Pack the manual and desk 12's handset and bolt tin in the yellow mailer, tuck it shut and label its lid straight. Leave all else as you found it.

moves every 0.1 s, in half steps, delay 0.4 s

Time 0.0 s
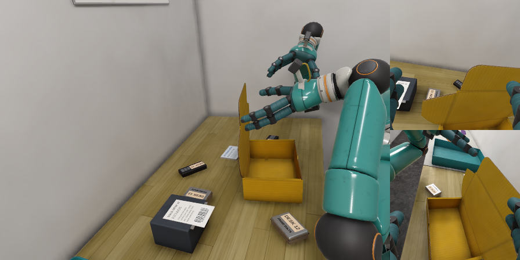C523 R569555455447548430415471544126t500425646i512574647m488574647e614586539 L530556401419529550547481586126t500575645i512426647m488426647e547592328

hold
B501499504
B504498514
B507496528
B511494541
B514492553
B516491562
B518491568
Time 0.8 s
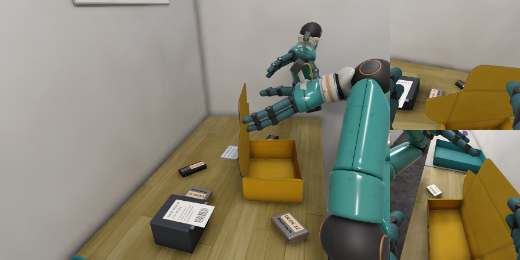C523 R567555453450548428413471540126t500425646i512574647m488574647e608586539 L530556397417529547543481588126t500575645i512426647m488426647e551592325

B519491572
B520490574
B519490572
B517491566
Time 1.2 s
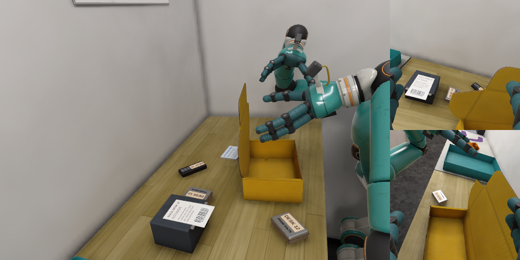C523 R559555442464548420407471524126t500425646i512574647m488574647e583586535 L533556381409529531526481595126t500575645i512426647m488426647e566592314

B515492559
B513493550
B510494539
B507496525
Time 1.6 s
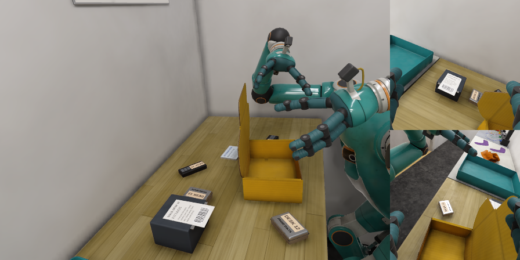C523 R552555428483548414404471503126t500425646i512574647m488574647e556586524 L539556363405529511505481598126t500575645i512426647m488426647e587593305

B503498512
hold
hold
hold
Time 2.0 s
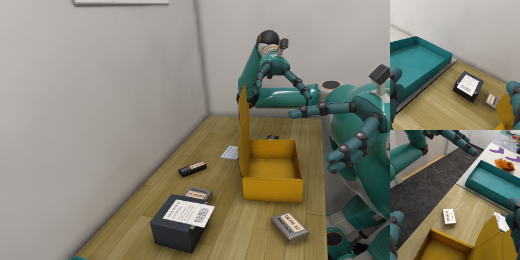C523 R549555420493548413405471491126t500425646i512574647m488574647e541586515 L545556353404529499493481598126t500575645i512426647m488426647e599592301

hold
hold
R502494499 L502494499
R503482501e504478502 L503482501e497486502
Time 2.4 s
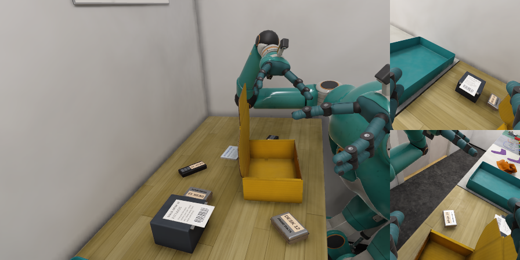C523 R549555419494548413405471491126t500425646i512574647m488574647e541586514 L545556353404529498492481598126t500575645i512426647m488426647e600592301

R503468501e507464508 L503468501e497472502
R502458499e510454508 L501458502e498462501
R502450499501500502500e510446506 L500450500501500502500e501454502
R502442499e509440504 L502442499e503448501
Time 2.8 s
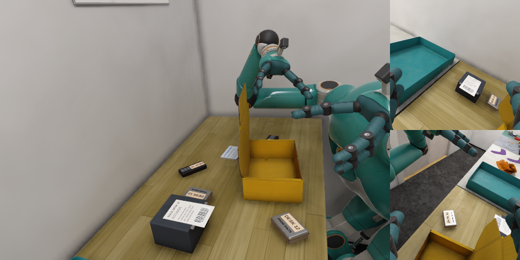C523 R550553419494548413405471491126t500425646i512574647m488574647e541584515 L546554353404529498492481598126t500575645i512426647m488426647e599591301

R500452500e509452504 L502454499e503456501
R501456502e509456504 L503456501e504458500
R502456499e510456506 L501456502498500501500e507456500
R502458499498500501500e511456507 L500458500e507458500
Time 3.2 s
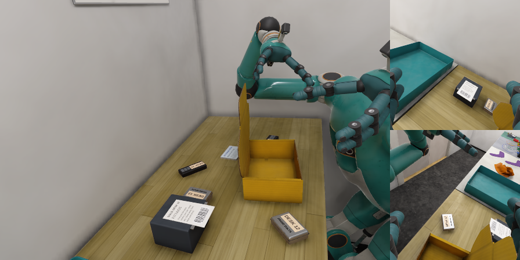C523 R550542419493548413405470491126t500425646i512574647m488574647e543572516 L546543353404528498493480598126t500575645i512426647m488426647e599580302

R502460499e511460507 L502462499e507464500
R500464500e513460506 L502462499e507464500
R500456500e515454505 L500458500e512458500
R500458500e516454504 L500460500e513460499
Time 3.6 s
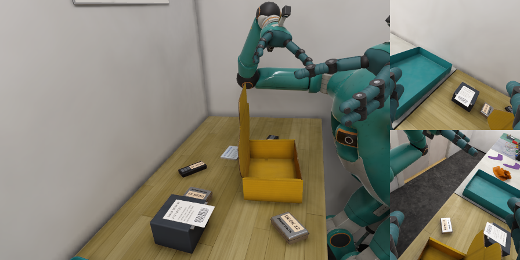C523 R551532419493548412405469491126t500425646i512574647m488574647e546562517 L546533353404528498493481598126t500575645i512426647m488426647e601571302

R500462500e517456506 L500462500e513462499
R498468501e520462507 L498466501e513466499
R496478500501500497500e524472509 L496478500e516474500
R493488500e518482508 L496490500501500497500e514484501
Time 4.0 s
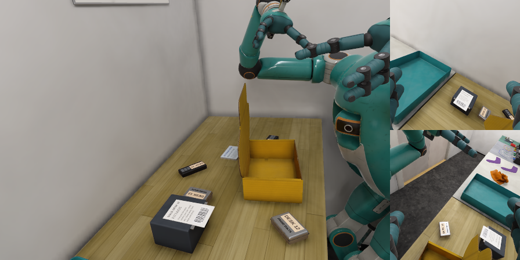C523 R551523419493548412405469491126t500425646i512574647m488574647e549552518 L547524353404528498493481598126t500575645i512426647m488426647e603562302

R493504500501500497500 L494504501
hold
hold
R503492501
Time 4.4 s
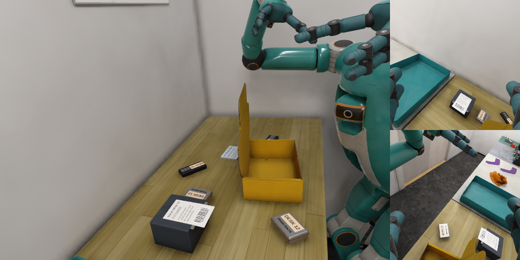C523 R550518419493548412405470491126t500425646i512574647m488574647e552546519 L546518353404528498493481598126t500575645i512426647m488426647e605557302

hold
R495500508502502499500t500506500i500494500m500494500 Lt500493500i500507500m500507500
R482506520505502497500t500512500i500488500m500488500 Lt500488500i500512500m500512500
R466512537509504492500t500511500i500489500m500489500 Lt500489500i500511500m500511500
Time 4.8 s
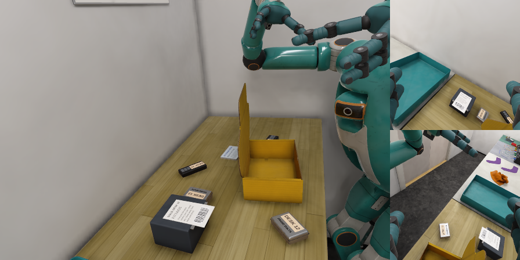C523 R549519419494548413405471490126t500425646i512574647m488574647e553546520 L545520353404529498492481598126t500575645i512426647m488426647e606556302

R447518555514506489500t500509499i500490499m500490499 L500498500t500491500i500511500m500511500
R436522568520508486500t500507500i500490500m500490500 Lt500493500i500511500m500511500
R432526573521510485500t500506500i500489500m500489500 Lt500494500i500511500m500511500
R431530571522512487500t500506500i500488500m500488500 Lt500494500i500511500m500511500
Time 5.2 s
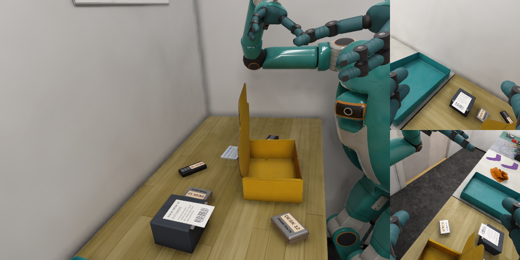C523 R545520424494552415404474491110t500436646i512563647m488563647e554546522 L545520353404529498492481598110t500564646i512437647m488437647e606556302

R433536568522512487500t500507500i500489500m500489500 Lt500494500i500504500m500504500
R435542567522512487500t500507500i500489500m500489500 Lt500493500i500504500m500504500
R437552563522512489500t500508500i500495500m500495500 Lt500498500i500501500m500501500
R440558556522512489500t500508500i500495500m500495500 Lt500494500i500509499m500509499
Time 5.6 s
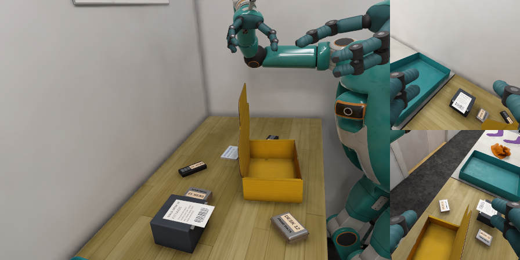C523 R531527439495565424401486495089t500444646i512550647m488550647e556545528 L545520353404529498492481598089t500556646i512450647m488450647e606556302

R441566554522514489500t500509500i500496500m500496500 Lt500497500i500501500m500501500
R445570552522514489500t500509500i500496500m500496500 Li500502500m500502500
R450574548522514489500t500504499i500494499m500494499 Lt500499499i500497500m500497500
R454578544522514489500t500501500i500499500m500499500
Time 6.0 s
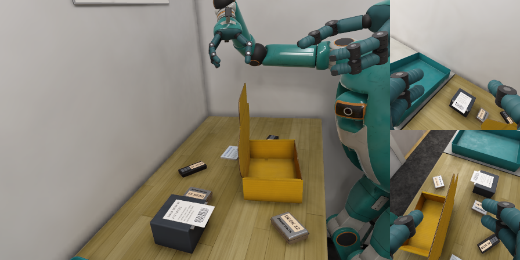C523 R517539453496577436400496502071t500453646i512541647m488541647e557544531 L545520353404529498492481598079t500551646i512454647m488454647e606556302

R457584542523514491500t500502500
R466588541524514493500t500502500
R478590541521516492500
R490592541521516492500
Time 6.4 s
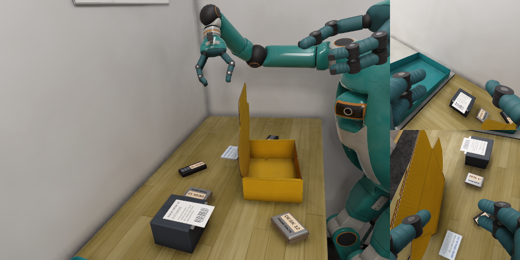C523 R506555465497586449401504513058t500460645i512536646m488536646e557547531 L545520353404529498492481598076t500548645i512455647m488455647e606556302

R503596540522516494500
R516594535522516494500e516532528
R530592531522516494500e519532533
R541590529523516496500
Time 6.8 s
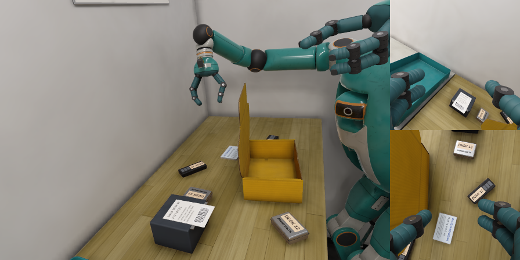C523 R501576474498593465403507524058t500462645i512537647m488537647e558553533 L545520353404529498492481598076t500547645i512454646m488454646e606556302

R548592525523516496500
R548586523521516497500
R547590521521516497500
R536584518519514496500
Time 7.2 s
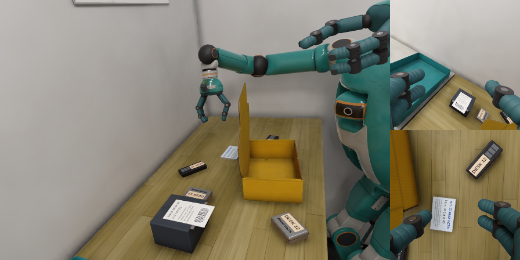C523 R507596482499598481407506537058t500462645i512537647m488537647e562561539 L545520353404529498493481598076t500547645i512454646m488454646e606556302

R523566512512510497500
R512542505
R505520501503502501500
hold
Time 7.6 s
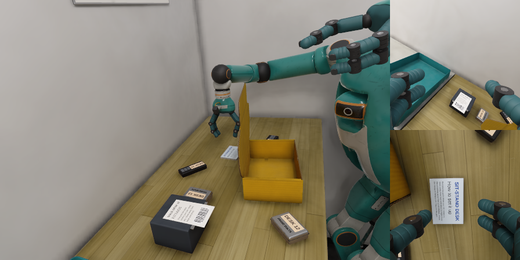C523 R517616487500600497412501548058t500462645i512537647m488537647e566569544 L545519353404529498493481598076t500547645i512454646m488454646e606556302

hold
hold
R501502497
R501506495
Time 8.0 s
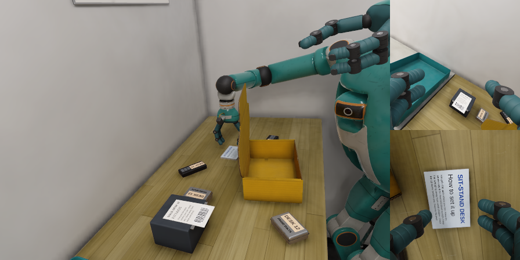C523 R518621488500600500414500550058t500462645i512537647m488537647e567571544 L545519353404529498492481598076t500547645i512454646m488454646e606556302

R504510495500498500500
R504510495
R503508493
R503508493
R502510496
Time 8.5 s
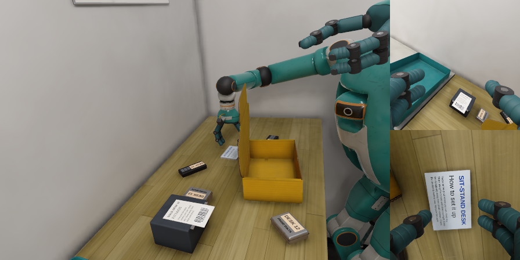C523 R519623487500600500413500550058t500462645i512537647m488537647e567572544 L545520353404529498492481598076t500547645i512454646m488454646e606556302

R502512499
R502512499
R501510497500498500500
R501510497
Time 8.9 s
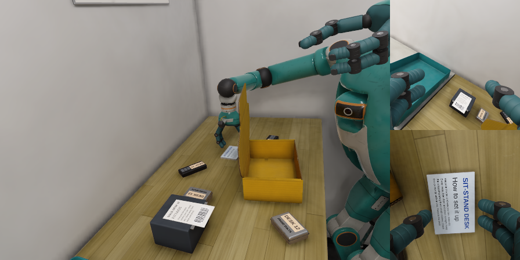C523 R519625486500600500413500549058t500462645i512537647m488537647e567573543 L545520353404529498492481598076t500547645i512454646m488454646e606556302

R502512499
R502512499
R502512499
R502510499
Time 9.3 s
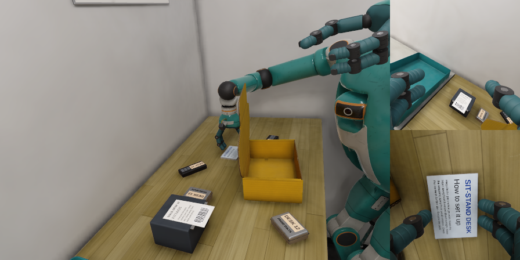C523 R520627485500600500413500549058t500462645i512537647m488537647e567574543 L545519353404529498492481598076t500547645i512454646m488454646e606556302

R500510500
R499512498
R500500500
hold
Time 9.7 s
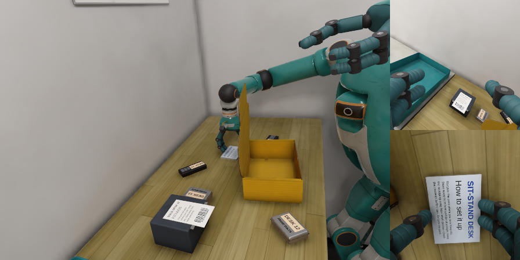C523 R520629485500600500413500549058t500462645i512537647m488537647e568576543 L545519353404529498492481598076t500547645i512454646m488454646e606556302

hold
hold
R500500500
hold
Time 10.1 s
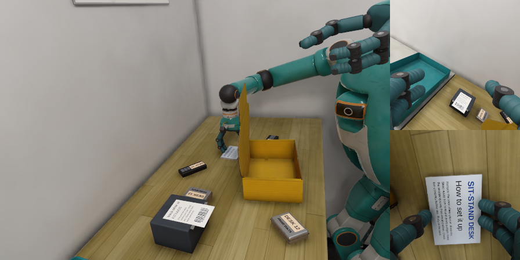C523 R520630485499600500413499549058t500462645i512537647m488537647e568576543 L545520353404529498492481598076t500547645i512454646m488454646e606556302

Rt500504500i500496500m500496500
R500502500t500512500i500488500m500488500
R500504500t500512500i500488500m500488500
Rt500512500i500488500m500488500
Rt500503499i500498499m500498499
R502508499t500506498i500495498m500496498
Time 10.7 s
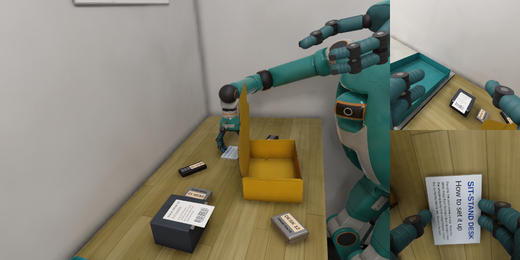C523 R520630485499600500413499549055t500464646i512536647m488536647e568576543 L545519353404529498492481598076t500547645i512454646m488454646e606556302

hold
Rm500495499
hold
hold
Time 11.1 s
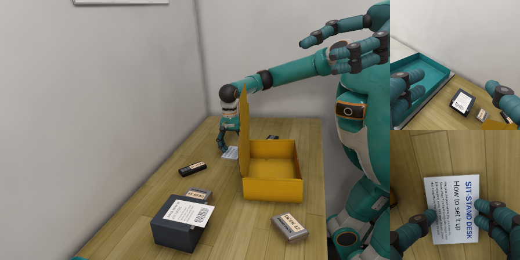C523 R520629485499600500413499549048t500468646i512533647m488533647e568576543 L545520353404529498492481598076t500547645i512454646m488454646e606556302

R501484502
R498460504
R492428510500498500500
R489410516500496500500
R484402521500496500500e491434508
R483402526499496498500e493420511
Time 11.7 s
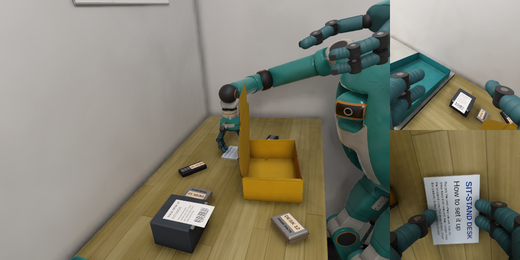C523 R520627485499600500413500549048t500468646i512533647m488533646e567574543 L545520353404529498492481598076t500547645i512454646m488454646e606556302

R485402525499496498500e497412511
R493404523502496499500e501414509
R510400513500496500500e508416509
R532408502500494500500e513422511
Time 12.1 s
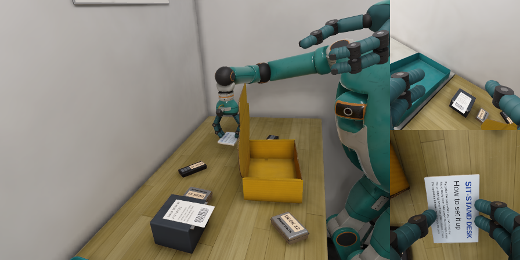C523 R517607489499600500411500546047t500468646i512532647m488533646e565560545 L545519353404529498492481598076t500547645i512454646m488454646e606556302

R549416489500494500500e519424512
R565428480502496499500e521436511
R575434474502496499500e518450508
R581444468499496498500e522446506
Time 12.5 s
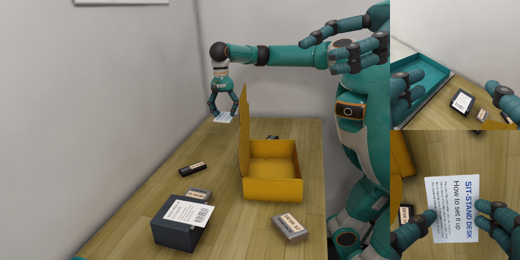C523 R517586493500600499410500544047t500468646i512532647m488533646e567542547 L545519353404529498492481598076t500547645i512454646m488454646e606556302

R584456462499496498500e518454503
R584464457499496498500e510466497
R582482449501496497500
R574500440502496499500
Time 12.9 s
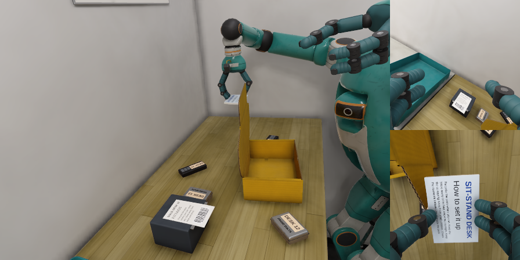C523 R532570488500600500408500540047t500468646i512532647m488533646e572529549 L545519353404529498492481598076t500547645i512454646m488454646e606556302

R555530432500494500500
R533556429499494498500
R511576436
R494584443499496498500
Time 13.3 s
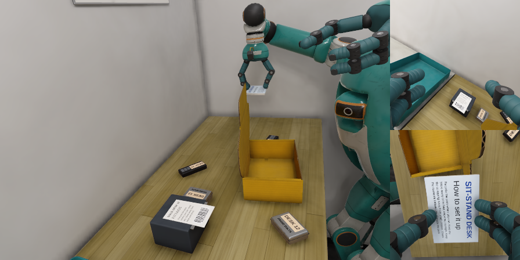C523 R550564478500600500407500537047t500468646i512532647m488533646e571523546 L545519353404529498492481598076t500547645i512454646m488454646e606556302

R485588448
R481588453498496501500
R479590457498494501500e473546462
R480592458e476558463
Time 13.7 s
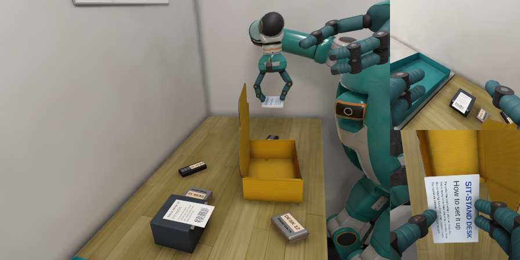C523 R556577463500600500406500534047t500468646i512532647m488533646e562529536 L545520353404529498492481598076t500547645i512454646m488454646e606556302

R482592462498496501500e480566466
R485594467498496501500
R489594474
R490584480500498500500
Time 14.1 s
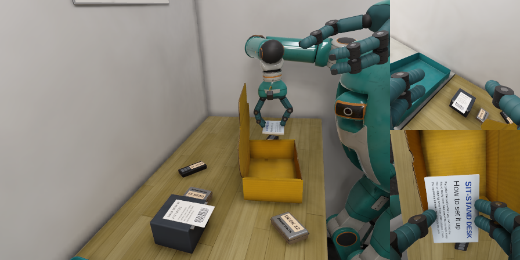C523 R552597453501600500405501531047t500468646i512532647m488533646e556541527 L545520353404529498492481598076t500547645i512454646m488454646e606556302

R495568487
R498552492
R498536497
R499524498
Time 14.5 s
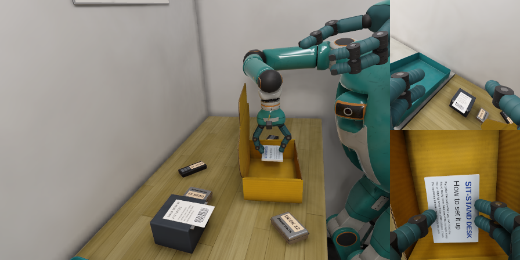C523 R549617446501600500404501529047t500468646i512532647m488533646e553554520 L545519353404529498492481598076t500547645i512454646m488454646e606556302

R500512500
hold
hold
Rt500505499i500496500m500497500
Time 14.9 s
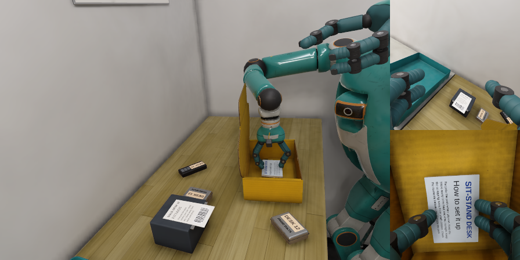C523 R548628445501600500404501528048t500468646i512532647m488533647e553559519 L545519353404529498492481598076t500547645i512454646m488454646e606556302

Rt500499500i500502500m500502500
Rt500492500i500508500m500508500
Rt500489500i500510500m500510500
Rt500488500i500511500m500510500
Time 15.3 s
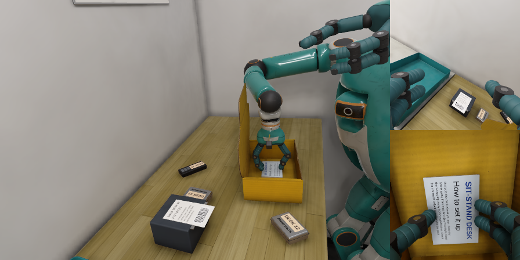C523 R548628445500600500404500528048t500467646i512532646m488532646e553559519 L545519353404529498492481598076t500547645i512454646m488454646e606556302

R500496500t500490500i500505500m500505500
R502478499t500492500
R500454500
R504426507498496501500t500501500
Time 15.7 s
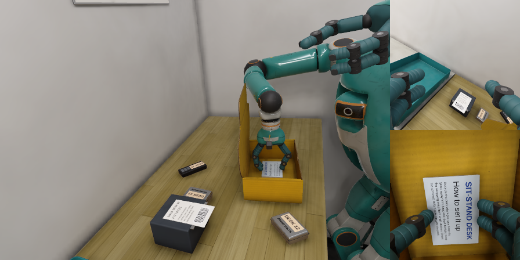C523 R548629445500600500404500528061t500461645i512540647m488540646e553559519 L545520353404529498492481598076t500547645i512454646m488454646e606556302

R506406515499488503500t500504500e504438519
R513398525500478504500
R516400535500468504500
R518404543499462505500
